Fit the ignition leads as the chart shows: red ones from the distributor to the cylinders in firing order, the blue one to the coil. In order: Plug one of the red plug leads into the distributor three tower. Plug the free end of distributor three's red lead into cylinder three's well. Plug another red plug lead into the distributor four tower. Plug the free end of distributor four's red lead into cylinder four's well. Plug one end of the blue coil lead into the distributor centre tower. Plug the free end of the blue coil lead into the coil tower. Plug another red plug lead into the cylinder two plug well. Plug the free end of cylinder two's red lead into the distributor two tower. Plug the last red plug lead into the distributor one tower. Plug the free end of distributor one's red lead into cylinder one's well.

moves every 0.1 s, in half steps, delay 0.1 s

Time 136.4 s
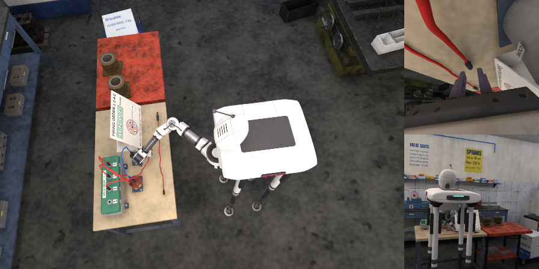C565 R378992456505579561400500508026e441901462

R506532515504494499505
R502528506
R501524502
R501514502
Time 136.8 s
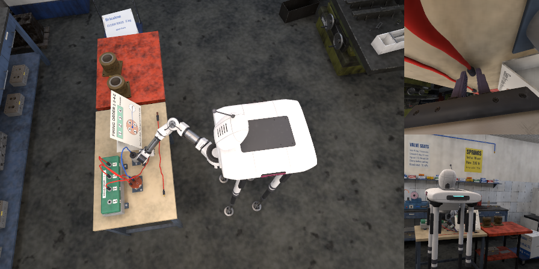C565 R379999459503577564400501504021e442905463

hold
R500502500
R500502500500500500479
hold
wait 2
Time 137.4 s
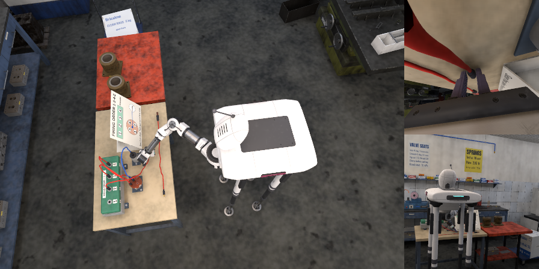C565 R379999459502577564400500504021e442906463

hold
hold
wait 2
R500466497493506500500
R501428494486514501500e522452516
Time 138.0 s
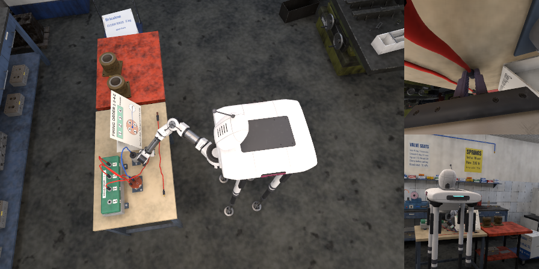C565 R379999459502577564400500504014e442906463

R503408488480520503500e526446518
R505414476475524503500e530456520
R506432468474526504500e526472518
R506448464474528504500e521482515
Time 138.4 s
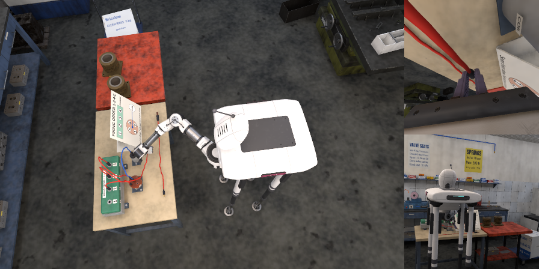C565 R380984456508585552401500516014e447897466

R508464460475528506500
R507470458473528507500
R507476455474526509500
R505476456475526510500
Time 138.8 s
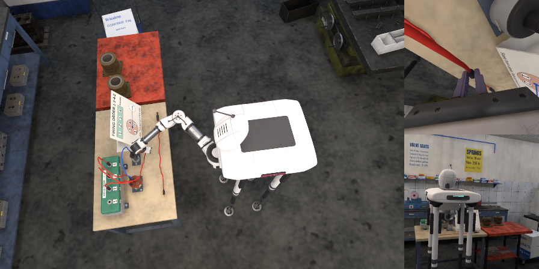C565 R382975448512594533407500536014e451894470

R505476456475526513500
R505476456475528513500e528500522
R504476455475528513500e526498518
R503476456478526514500
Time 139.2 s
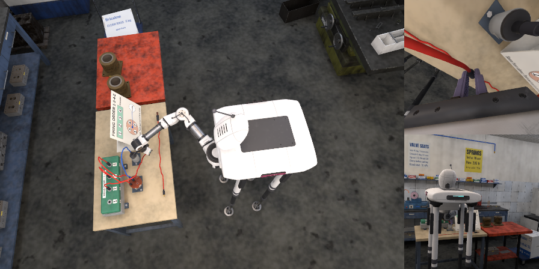C565 R383970439508599513415500553014e456895474

R501478457479526515500
R500480456479526518500
R497482455480526520500
R495482456481526519500
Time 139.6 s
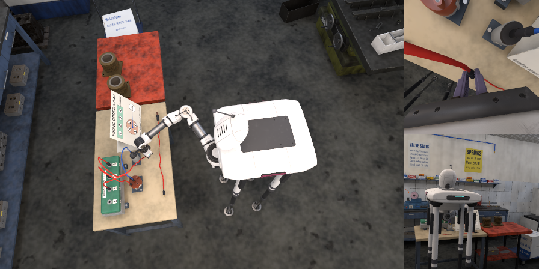C565 R383966429497600497427500568014e462896478

R494484455481526519500e522502513
R493484456483526520500
R491486457484528522500
R491488457485528523500
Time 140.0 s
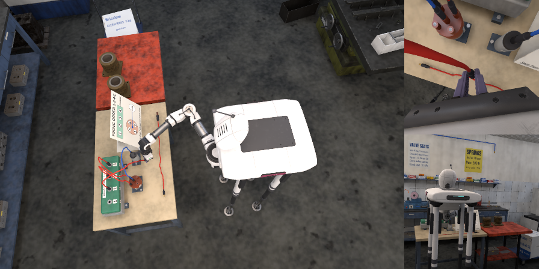C565 R382962420480597486441500581014e467896481

R488490457488526524500
R488490457488526524500
R485492456488526524500
R485492456490526524500e492498496
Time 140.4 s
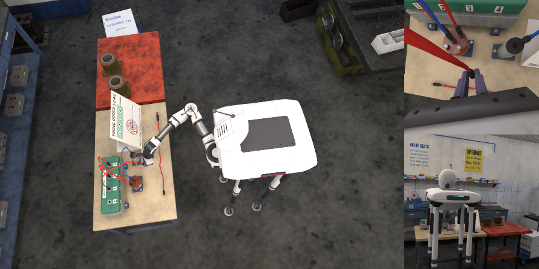C565 R380960411460590482458500591014e469897482

R485494456493526525500
R484494457493526525500
R477498458494526526500
R465506459494526526500
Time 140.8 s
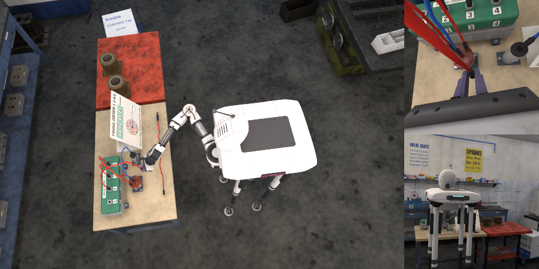C565 R376958401442580486476500597014e466899481

R446520467496518518500
R437534482499508508500e453532470
R454538494
R479532498
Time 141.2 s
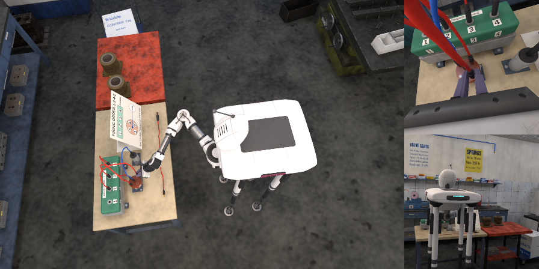C565 R366962394430571492488500599014e455907475

R494518499
hold
hold
hold
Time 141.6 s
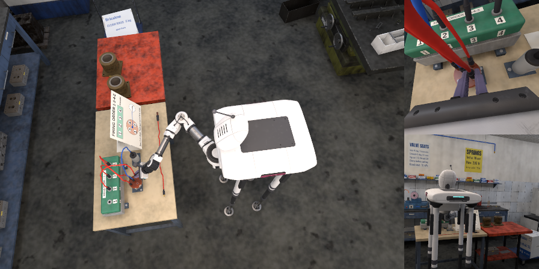C565 R363966394430571492488500599014e453910474

hold
R500504500
R498508501498500501500
R498510501
R498510501
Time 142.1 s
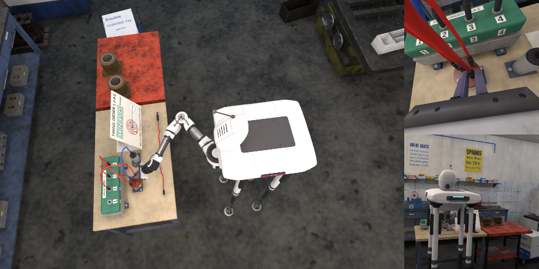C565 R363967394430571491488500599014e453911474

R500512500
R500512500
R500512500
R500512500
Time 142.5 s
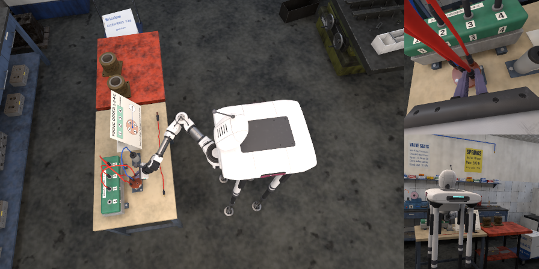C565 R363970394430570491488500599014e454913474

R500512500
R500512500
R500512500
R500514500
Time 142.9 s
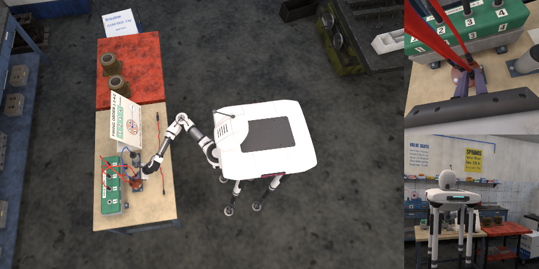C565 R363972394429570491488500599014e453914474

R500516500
R500518500
R500520500e499508498
R500524500e496504498
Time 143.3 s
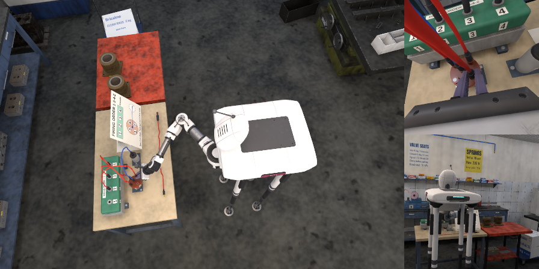C565 R363973394429569491488500599014e454916474

R500524500
R500524500
hold
hold
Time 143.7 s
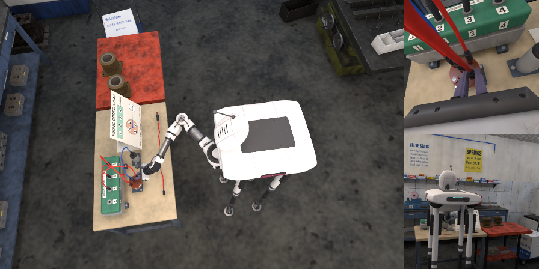C565 R363974394428569491488500599014e454917474

R500514500499502496514
R500506500499502496508
R500504500
hold
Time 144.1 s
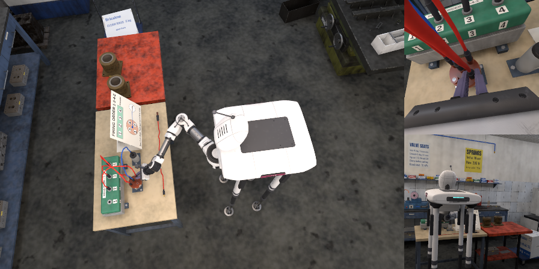C565 R363974394428569492489500599015e454917474

hold
hold
hold
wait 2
R527472503502500499500e513474511
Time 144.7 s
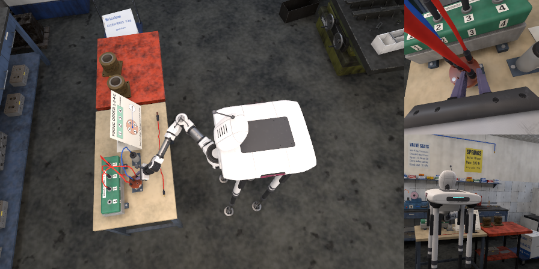C565 R363975394429570492489501599022e453917474

R555448507500502497503
R566450509502510489500
R561474505503520480500e496460495
R543494498502526476500e477468482
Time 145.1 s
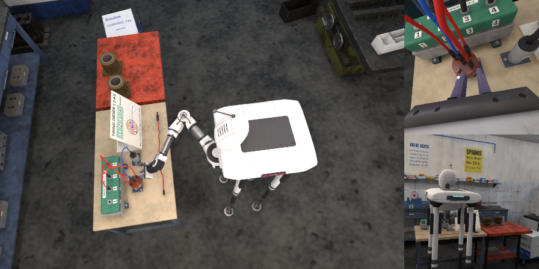C565 R374966396432574496494500600022e457910477

R530510498500528473500e467482472
R525518497499528471500e467498475
R522518496497528472500e470504475
R522518493496528474500e471504474
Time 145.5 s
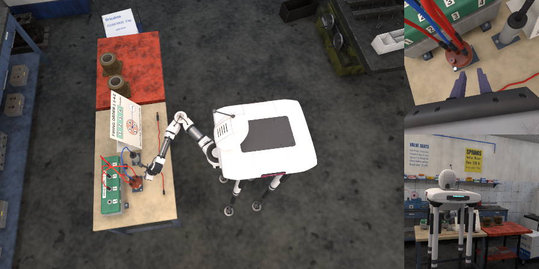C565 R381968395448585507514501599025e452906472

R524518495496528474500
R524516495494528475500
R524516492492528476500
R523514491492528476500
